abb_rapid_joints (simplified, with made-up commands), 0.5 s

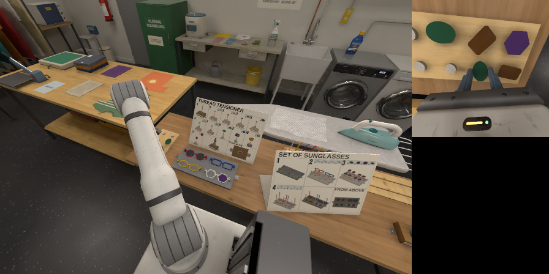R joints 43 56 86 1 39 -51, 509 -416 877, 0 1 -100, -14 99 1, 35. Torso joints 601. Base. Head -69 46. Camera -47 75 1634, 25 -65 -72, -93 -36 0
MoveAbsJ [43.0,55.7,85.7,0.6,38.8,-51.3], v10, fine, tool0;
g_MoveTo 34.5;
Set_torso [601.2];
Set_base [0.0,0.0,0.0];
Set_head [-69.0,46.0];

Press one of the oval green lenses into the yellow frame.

MoveAbsJ [43.8,52.1,89.1,0.6,38.9,-51.7], v30, fine, tool0;
g_MoveTo 1.3;
